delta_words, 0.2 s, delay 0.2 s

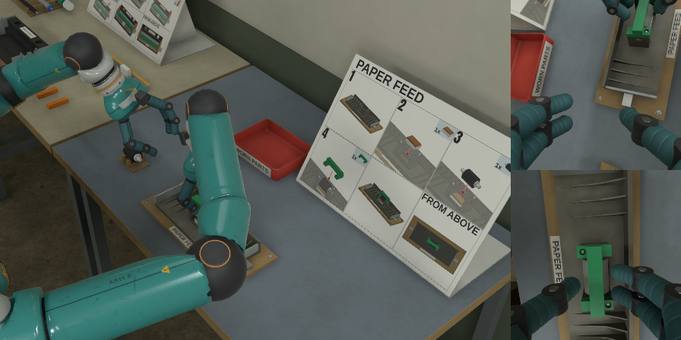R -93 879 969, -6 99 10, 78 -1 62, 28, tips 0 -23 145, 12 22 147, -12 22 147. L -188 821 1098, 55 84 -2, -59 37 -72, 43, tips 0 31 145, 12 -29 147, -12 -29 147. Base. Camera 957, 0 63 77, 100 -1 0

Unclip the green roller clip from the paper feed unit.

R down 6 tipaway 0 close 17t500511497i500491498m500491498 L left 1 open 1t500500500i500500500m500500500
